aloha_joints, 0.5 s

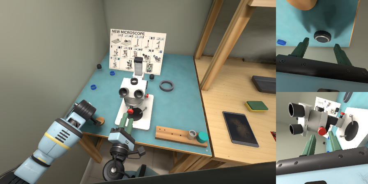R joints 24 -3 -62 92 -83 -79 144, 436 5 156, 96 -28 1, -12 -45 -88, 36. L joints 43 19 -39 87 -6 -88 -103, 554 267 45, 46 42 -79, -69 73 -1, 71. Torso joints 485. Base. Head -6 47. Camera 135 -8 647, 68 -7 -73, -10 -99 0
[0.743, 0.338, -0.672, 1.521, -0.102, -1.544, -1.805, 0.65, 0.412, -0.047, -1.083, 1.602, -1.447, -1.376, 2.513, 0.33, 0.485, 0.000, 0.000, 0.000, -0.100, 0.820]

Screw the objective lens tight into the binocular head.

[0.761, 0.331, -0.674, 1.386, -0.098, -1.427, -1.797, 0.65, 0.412, -0.046, -1.083, 1.602, -1.447, -1.377, 2.513, 0.33, 0.485, 0.000, 0.000, 0.000, -0.100, 0.820]
